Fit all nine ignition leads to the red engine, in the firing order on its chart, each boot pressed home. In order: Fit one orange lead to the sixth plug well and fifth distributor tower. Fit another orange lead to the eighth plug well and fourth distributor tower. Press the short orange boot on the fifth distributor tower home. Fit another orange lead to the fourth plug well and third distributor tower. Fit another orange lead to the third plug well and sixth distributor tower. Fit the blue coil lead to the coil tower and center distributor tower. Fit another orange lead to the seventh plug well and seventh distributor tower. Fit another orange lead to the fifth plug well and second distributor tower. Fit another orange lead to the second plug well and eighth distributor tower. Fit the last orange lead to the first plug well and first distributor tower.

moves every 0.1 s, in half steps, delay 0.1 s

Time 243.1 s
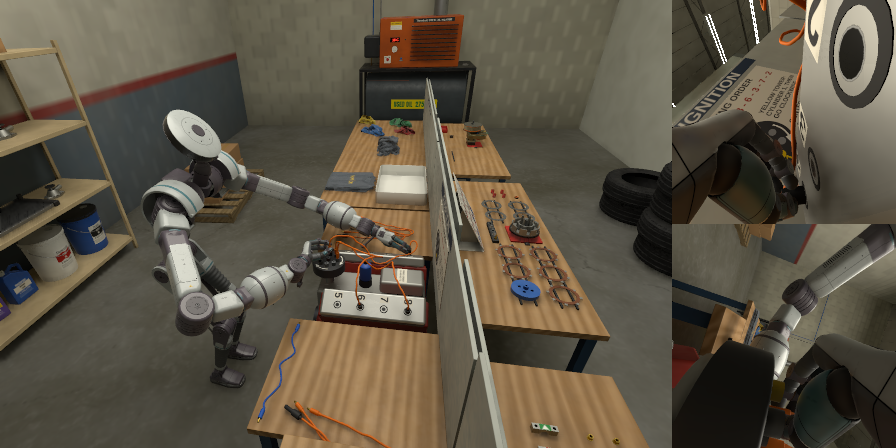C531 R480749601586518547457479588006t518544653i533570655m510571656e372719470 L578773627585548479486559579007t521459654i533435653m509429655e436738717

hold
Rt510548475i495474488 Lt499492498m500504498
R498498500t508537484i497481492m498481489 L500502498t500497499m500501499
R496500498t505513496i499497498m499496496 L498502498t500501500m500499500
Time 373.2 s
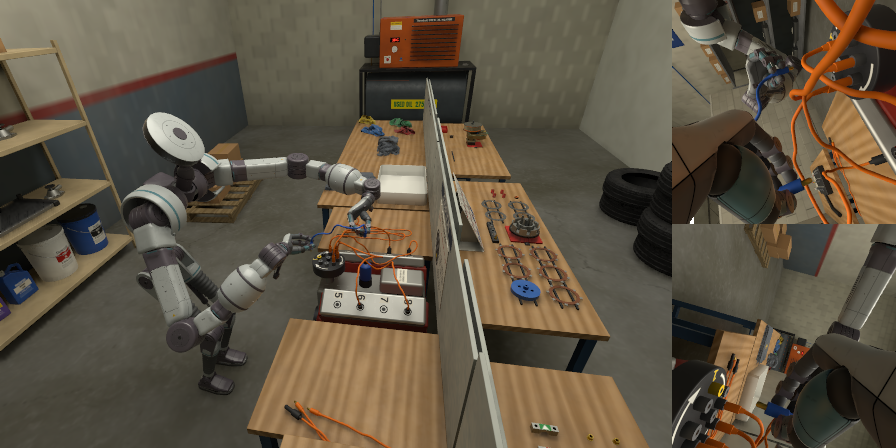C531 R463732583584533544457492590007t521543653i533571655m509570654e344768493 L524721584527532409595505530007t521455653i534428655m509428654e443685697

R537556519 L502560500
R543532523 L500548500
R549512526 L500534500
R549506526 L498534500
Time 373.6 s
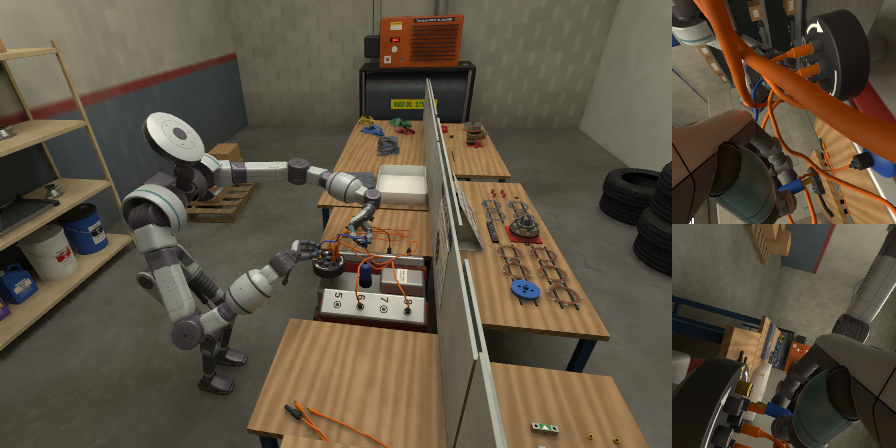C531 R472741587584532544457491590007t521543653i533571655m509570654e349770499 L524732584528532410595504531007t521455653i534428655m509428654e443690696

R549504524 L500532500
R545502522 L500530500
R528502513 L500520500
L500508500
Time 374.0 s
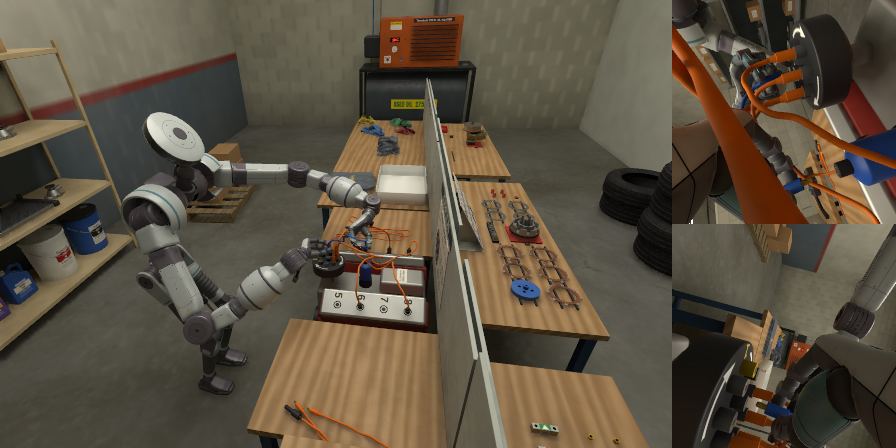C531 R480742592584532544457491590007t521543653i533571655m509570654e357770504 L524738584528532410595505531007t521455653i534428655m509428654e443693695

hold
hold
R500500500
hold
